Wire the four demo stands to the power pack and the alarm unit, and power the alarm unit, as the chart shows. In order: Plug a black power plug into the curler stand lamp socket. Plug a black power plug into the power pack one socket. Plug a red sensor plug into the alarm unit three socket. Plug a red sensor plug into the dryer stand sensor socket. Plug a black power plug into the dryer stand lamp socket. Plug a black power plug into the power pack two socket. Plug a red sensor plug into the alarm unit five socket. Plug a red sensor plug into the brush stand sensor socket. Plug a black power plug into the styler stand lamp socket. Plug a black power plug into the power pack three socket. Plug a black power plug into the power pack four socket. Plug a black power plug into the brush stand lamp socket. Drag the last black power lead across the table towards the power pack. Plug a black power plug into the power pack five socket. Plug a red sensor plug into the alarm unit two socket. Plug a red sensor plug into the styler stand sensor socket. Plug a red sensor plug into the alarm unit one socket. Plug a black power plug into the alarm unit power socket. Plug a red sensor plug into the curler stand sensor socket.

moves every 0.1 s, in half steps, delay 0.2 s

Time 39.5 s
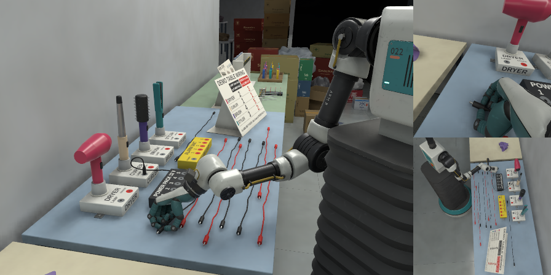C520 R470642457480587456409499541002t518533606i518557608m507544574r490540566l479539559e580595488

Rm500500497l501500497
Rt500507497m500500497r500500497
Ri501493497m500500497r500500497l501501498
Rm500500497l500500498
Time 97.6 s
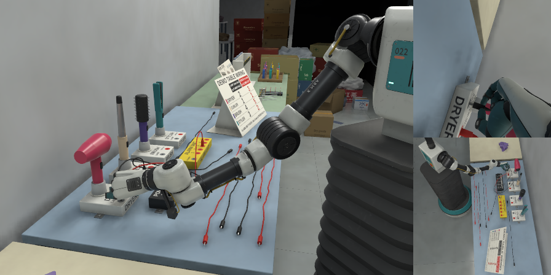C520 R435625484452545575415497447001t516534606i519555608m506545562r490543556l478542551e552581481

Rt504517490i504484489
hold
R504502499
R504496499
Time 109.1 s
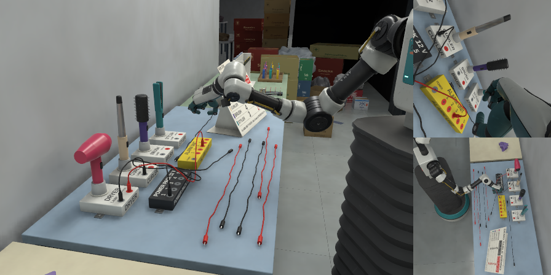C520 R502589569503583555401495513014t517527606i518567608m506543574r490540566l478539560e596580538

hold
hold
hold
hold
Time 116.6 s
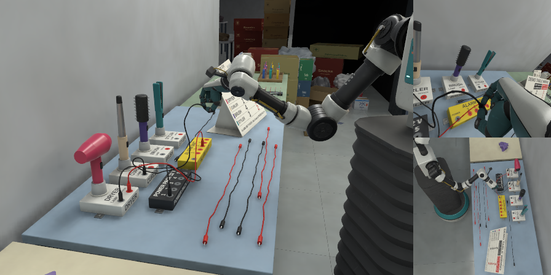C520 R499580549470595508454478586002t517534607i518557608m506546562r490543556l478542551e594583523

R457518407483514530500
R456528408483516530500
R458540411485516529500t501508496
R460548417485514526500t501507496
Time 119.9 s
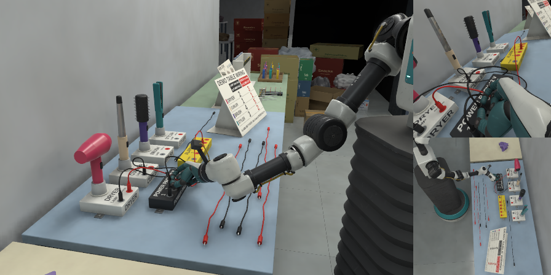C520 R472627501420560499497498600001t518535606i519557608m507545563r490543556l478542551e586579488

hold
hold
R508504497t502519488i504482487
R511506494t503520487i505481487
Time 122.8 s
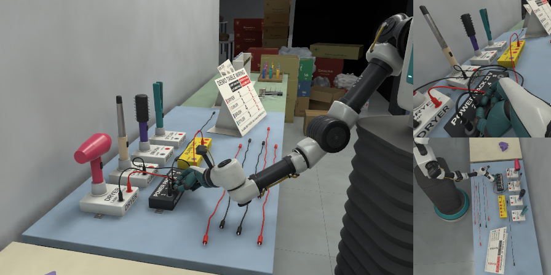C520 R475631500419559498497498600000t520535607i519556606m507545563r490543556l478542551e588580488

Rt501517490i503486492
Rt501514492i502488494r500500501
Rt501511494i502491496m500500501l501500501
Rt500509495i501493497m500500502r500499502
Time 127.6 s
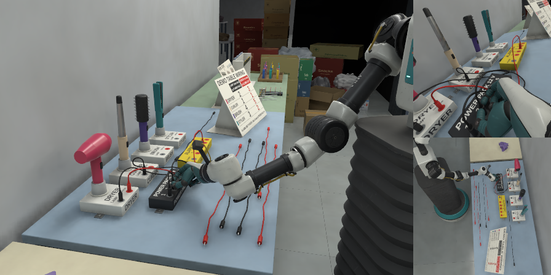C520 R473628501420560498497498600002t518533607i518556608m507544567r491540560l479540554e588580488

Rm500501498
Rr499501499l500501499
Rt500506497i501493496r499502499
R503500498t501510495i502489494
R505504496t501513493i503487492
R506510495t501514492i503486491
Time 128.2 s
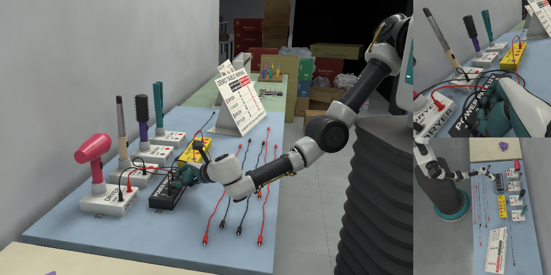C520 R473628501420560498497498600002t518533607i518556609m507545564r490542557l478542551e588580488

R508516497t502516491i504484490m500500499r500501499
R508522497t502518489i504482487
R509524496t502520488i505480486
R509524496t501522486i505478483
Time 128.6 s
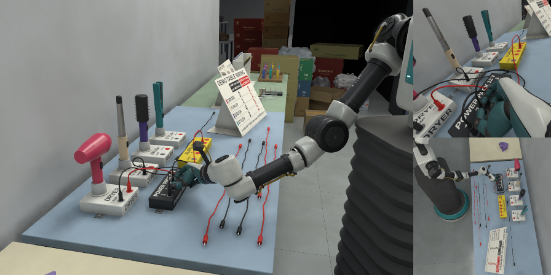C520 R474629501420559499497498600001t519534606i518556609m507545563r490543556l478542551e587580488

R509526496t501524484i506476481
R509528496
hold
hold
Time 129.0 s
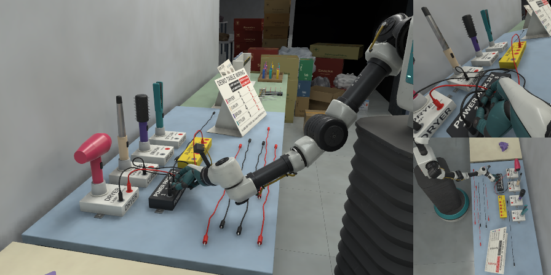C520 R474630501419559499497497600001t521535606i519556609m507545563r490543556l478542551e586579488

hold
R506510498
R503498498t500523485
R502498499t499518490i504482487m500500502r500499502l501499501
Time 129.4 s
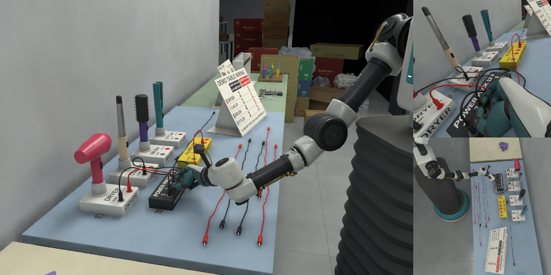C520 R474630501419559499497498600001t521535606i519556609m507545563r490543556l478542551e587579488

R503498498t498505498i501496495m500499507r500496504l501498503
R506498498t497496500i499507498r500498508l501498505
R509498498t497494501i499509499m500499505r500499507
R514490499t498493502i499509500l500499503
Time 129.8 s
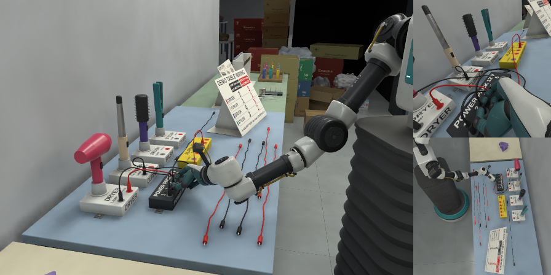C520 R473629501420560498496498600001t520535606i518557608m507544567r490540559l479540553e587580488

R519478498t499497501i499504501m499500505r500500502
R526468501500500497500r500500502l500500502
R530460503501500492500t500501499i500499500r500500501l500500502
R529452505505496486500
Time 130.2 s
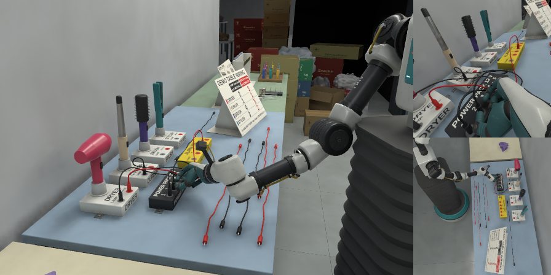C520 R477627501421561498496498600011t517529607i517566608m506543574r490540565l479539558e593583487

R531450511508492484500l500500501
R532450519510490483500i500499500
R532450526508490481500t500497500i500502500
R533450533510490480500
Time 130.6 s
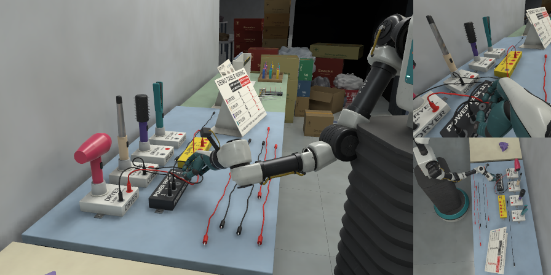C520 R484617504428569497491495599010t517529606i517565608m506543574r490540566l478539559e600587486

R535450543511488479500
R535452553513486478500
R537456562516482478500
R543460573516480485500
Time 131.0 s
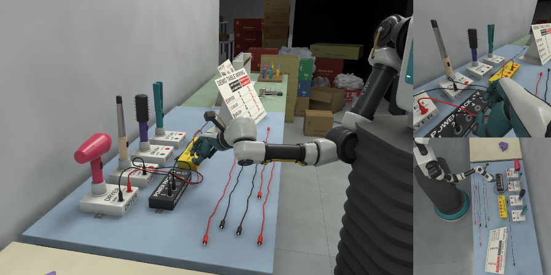C520 R491608513440580497481489598014t517527606i517568608m506543575r490540566l478539559e604589490

R548462584518478491500
R548468587521478491500
R545474586520478487500
R541480584521478481500
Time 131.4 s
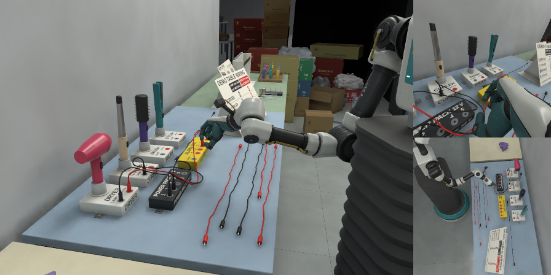C520 R500601530447585499465479591014t517526606i517568608m506543575r490540566l478539559e610593505

R538484584520480477500
R536488581521480474500
R535492579521480474500
R536496578521480474500
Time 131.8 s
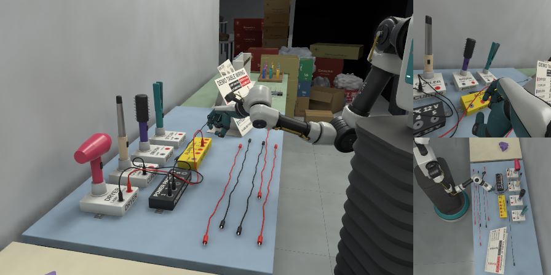C520 R509599548461592504448474581014t517526606i517568608m506543575r490540566l478539559e616591527

R536500578521480474500
R536502578520480477500
R535506579520480477500
R534512577519480475500
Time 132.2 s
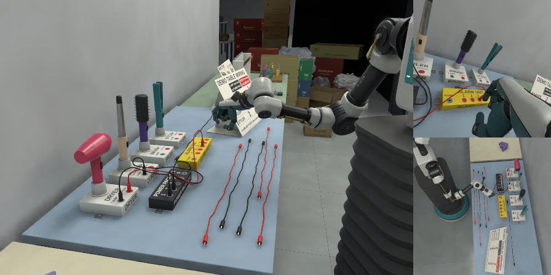C520 R516599563475596512433473570014t517526606i517568608m506543575r490540566l478539559e621585544

R534516577521480474500
R534520577521480474500
R535524579521480474500
R535532579519480475500
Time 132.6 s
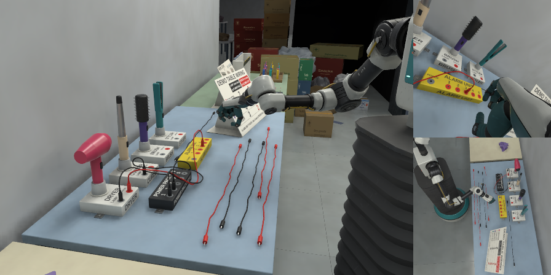C520 R525603582491596525418478553014t517526606i517568608m506543575r490540566l478539559e630567568

R535538579519480475500
R535548579521478474500
R534558575522480476500
R531570567520480477500
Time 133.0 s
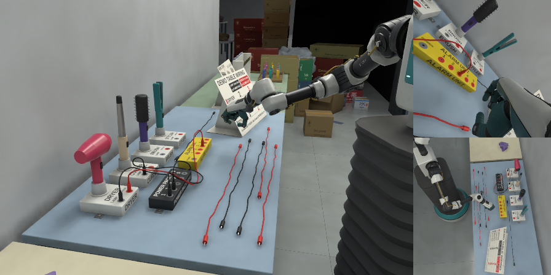C520 R532612600504592538408488538014t517526606i517568608m506543575r490540566l478539559e633555576

R527580555517482480500
R519580538515484481500
R512574519512488486500
R504556505508492491500
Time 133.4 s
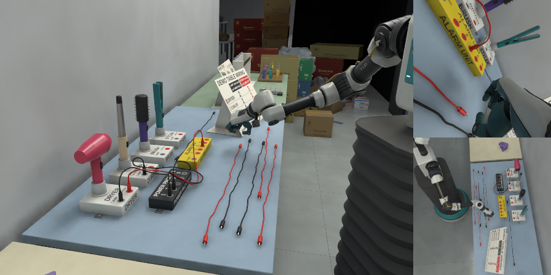C520 R538626612511586549403498526014t517526606i517568608m506543575r490540566l478539559e633562571

R502538499
R500516497
hold
hold
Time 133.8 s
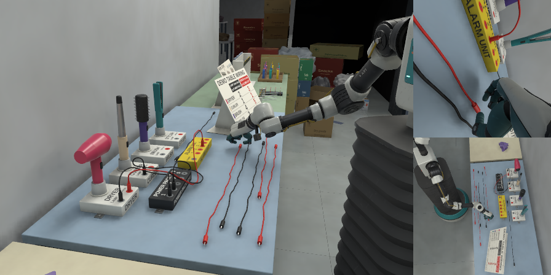C520 R539637614514583554402502521014t517526606i517568608m506543575r490540566l478539559e630573562

R500508500500498503500
R498516501501496504500
R499518498
R500510497
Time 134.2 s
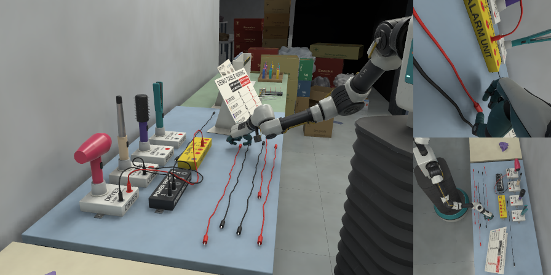C520 R539639614512583554402501520014t517526606i517568608m506543575r490540566l478539559e630574561

R500504497
hold
R502500499
Rt500505500i500495500
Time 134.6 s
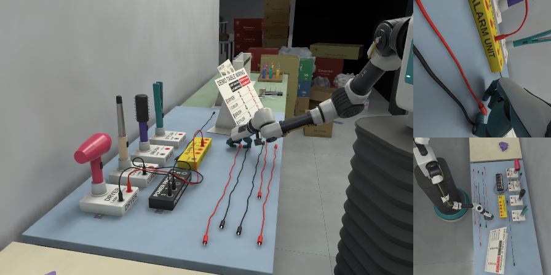C520 R539641614511583555402500519014t517526606i517568608m506543575r490540566l478539559e630575560

hold
hold
Ri500495500
Rt500501500
Rt500501500i500495500
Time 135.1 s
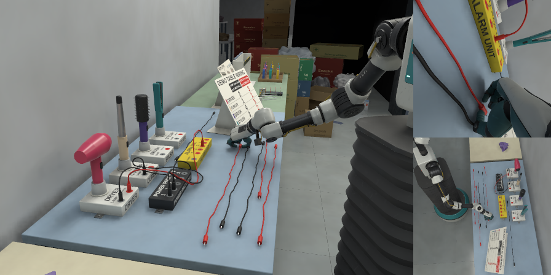C520 R538641614511583555402500519008t517531606i518564608m506543574r490540566l478539559e629575560

Rt500503500i500495500
Rt500503500
Rt500503500i500495500
Rt500499500i500499500
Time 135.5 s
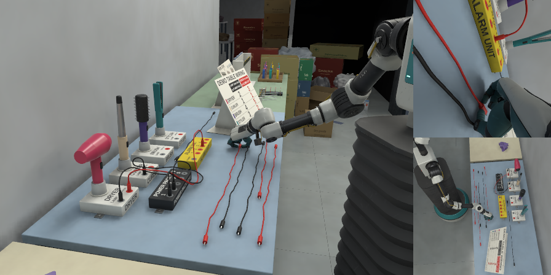C520 R539641614511583555402500519003t517533606i518559607m506543574r490540566l478539559e629575560

Rt501502498i501497498m500500498r500500499l500500499
Rt501505497i501495497m500500497r500500497l501500497
Rt501506497m500500497
Rt501506498i501494498m500500497r500500497l501501497
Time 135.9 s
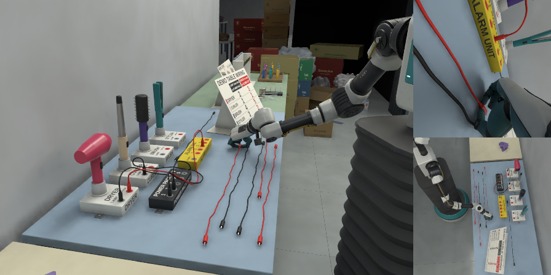C520 R539641614511583555402500519002t517533606i518558607m506543574r490540566l478539559e629575560

Rm500500497r500500497l501501498
R500500497t501506497m500500497l501501498
Rt501507497i501493497m500500497r500500497l500500498
hold
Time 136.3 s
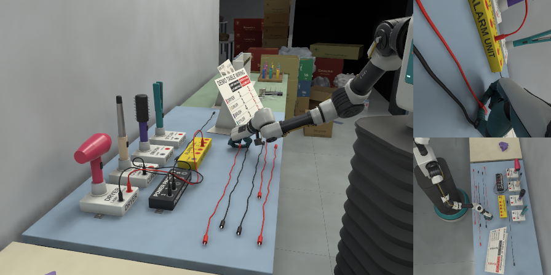C520 R539641614511583555402500519001t517534606i519557607m506543570r490540562l479540555e629575560

R500494497t501511495i501490495m500500497r500501497l500500498
R500480500t501513493i502488493m500500497l500501498
R497460502498504504500t501512494i502489494r500501498
R493442500494508509500t501508496i501493496m500501498r500501498l500501499
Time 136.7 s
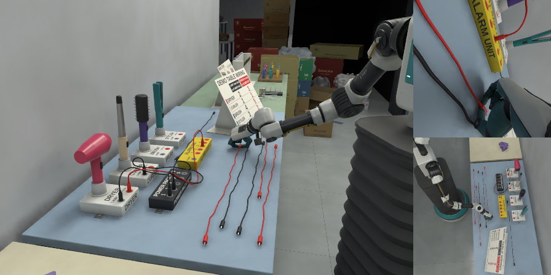C520 R539640614511583554402500519001t517534606i519557608m506544565r490541558l479540552e630574561

R488432501489514516500t502506498i499494497l500501499
R485426504487520522500t502506497m500501498r499501499
R482426503484522525500r499501499
R480430503482524526500
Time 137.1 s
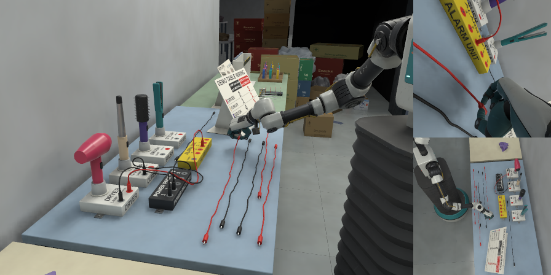C520 R537629615507587549404493527002t517534607i519557608m506544563r490542557l478541551e632568567

R478434504483524528500
R478438504483524528500
R478440504482524526500
R477442503484524525500
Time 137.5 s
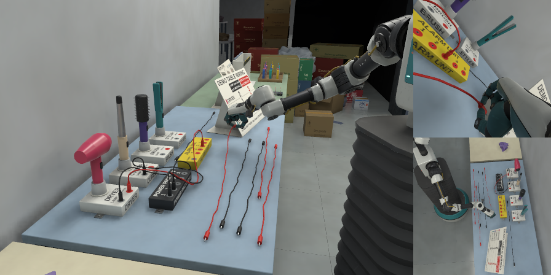C520 R531614616496593537414478546002t518534606i519557608m506545562r490542556l478542551e632554577

R475446504485524526500
R474446502483524528500
R472448503483524528500
R471452502482524526500
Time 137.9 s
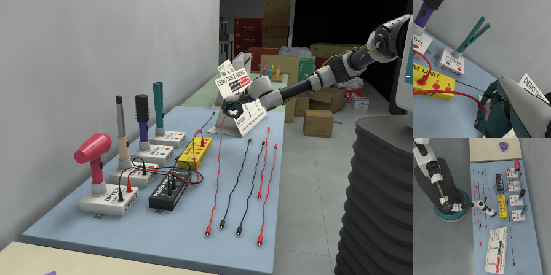C520 R525604616483595527429469564002t518534606i519557608m506545562r490542556l478542551e630546580

R468456501483524528500
R467458503483524528500
R464462502483524528500
R460466500485524526500
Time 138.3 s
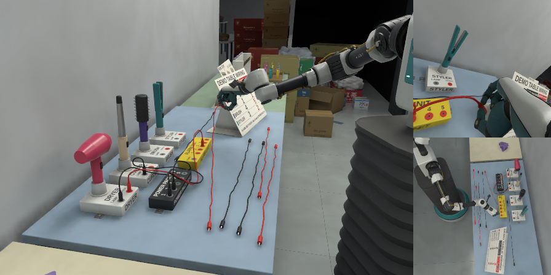C520 R518595617468593519448466578002t518534606i519557608m506545562r490542556l478542551e627547579

R456474501485524526500
R452484499483524528500t501507497r500501500
R452500499483524528500t501506497
R455518497483524528500t502508497i501493496
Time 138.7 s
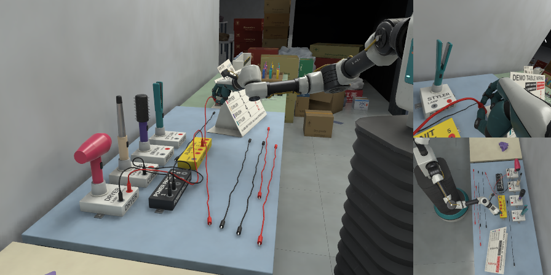C520 R510590618456588515466468588002t518534606i519557608m506545562r490542556l478542551e621556574

R464536495485524526500t502509496i501491495
R476548495485524526500t502510495i501490494
R488556494485524529500t501512493i501489493
R495560494485524529500t501511494i502490494
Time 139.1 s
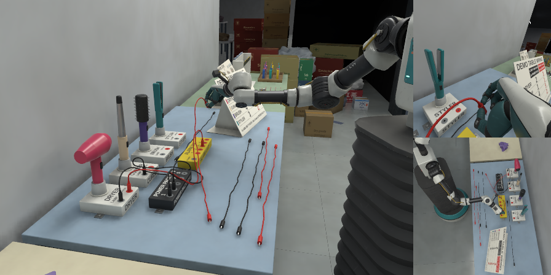C520 R500595617442580514488475596002t518534607i519557608m506545562r490543556l478542551e610567562

R501562494483522528500t500506497i501494497r500500499
R505566494483522528500
R508564494485522526500
R510564493487522522500
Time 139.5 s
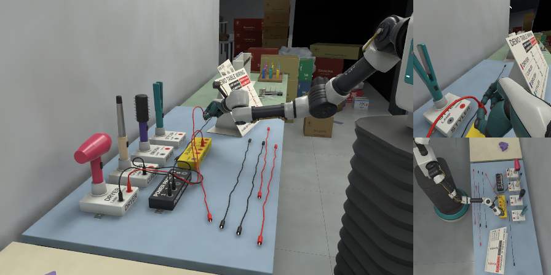C520 R498610617428567516511488599002t518534607i518557608m506545562r490543556l478542551e604574552

R511554494489516518500
R508544494493508510500
R506526498
R503508498
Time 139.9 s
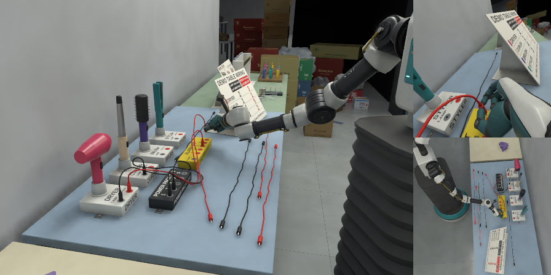C520 R500621616422559519522498597002t518534607i518557608m506545562r490543556l478542551e601576547

hold
hold
hold
R502498499500502500500
R503504500t501507496
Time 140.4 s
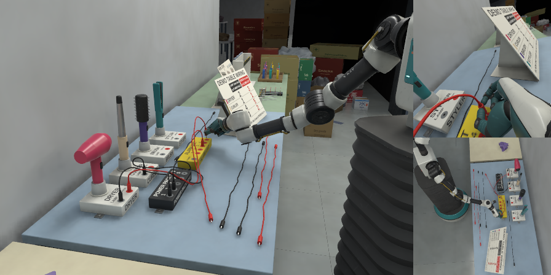C520 R500624616422559519522498597002t518534607i518557608m506545562r490543556l478542551e600576546

R503506500
R504504499
R503502498i501493496
R503504498
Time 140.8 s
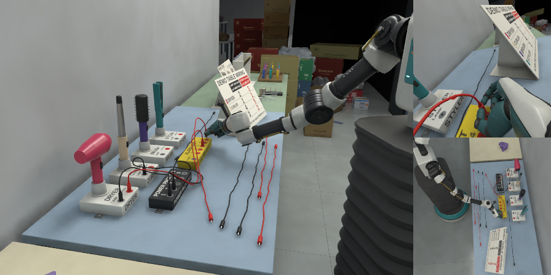C520 R500626616422559520523498597002t518534607i518557608m506545562r490543556l478542551e598576545

R503502498
R503502498
R504504499t500509496i502492496
Rt499510495i502491495
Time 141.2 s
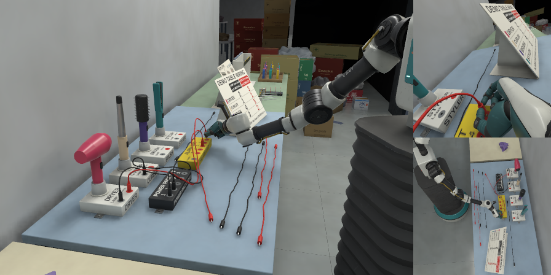C520 R500627616422559520523498597002t519534606i518557608m506545562r490543556l478542551e598575545

Rt499512494i502489494
Rt499513493i502488493
Rt499515492i502487492
Ri503487492
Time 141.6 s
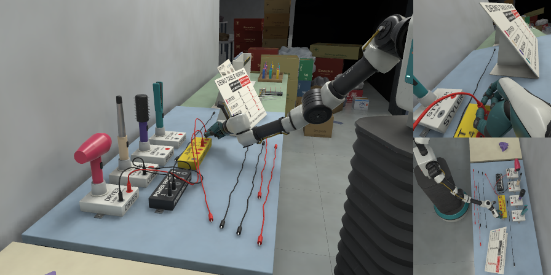C520 R500627616422559520523498597002t520534607i519556607m506545562r490543556l478542551e597575545

R505500496t500518489i503484489m500500501
R506500495t500524484i503480485
R508504491t501525483i504479484
R510510490500500497500t501526483
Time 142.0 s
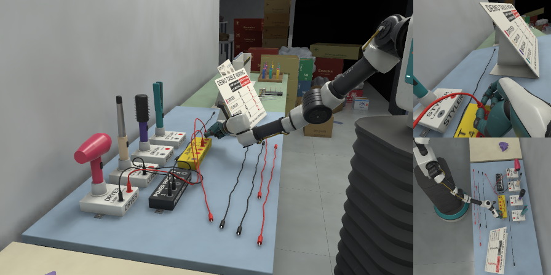C520 R500627616422559520523498597002t519534607i519556607m506545563r490543556l478542551e597575545

R510514490i504478483
R508514491
R508518491499500498500
R507520492
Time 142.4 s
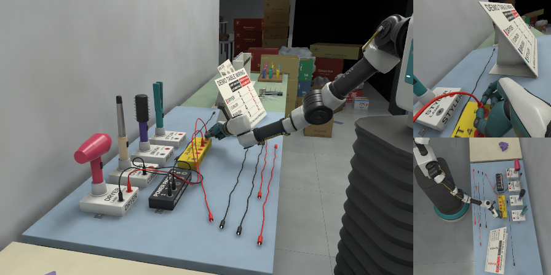C520 R501628615422559520523498597001t519535607i519557608m506545563r490543556l478542551e598576544

R508524494
hold
hold
R507514492498500497500
